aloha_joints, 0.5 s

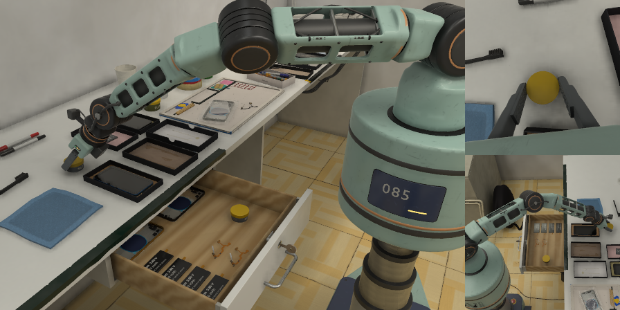R joints 49 84 -35 54 -129 -13 -8, 361 -788 870, 9 -65 -75, -99 -14 0, 50. Torso joints 262. Camera 980 45 1444, -75 -43 -50, -50 87 1
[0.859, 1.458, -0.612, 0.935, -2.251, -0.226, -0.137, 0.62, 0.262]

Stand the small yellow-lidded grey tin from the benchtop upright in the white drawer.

[0.839, 1.343, -0.579, 1.063, -2.246, -0.209, -0.203, 0.50, 0.262]
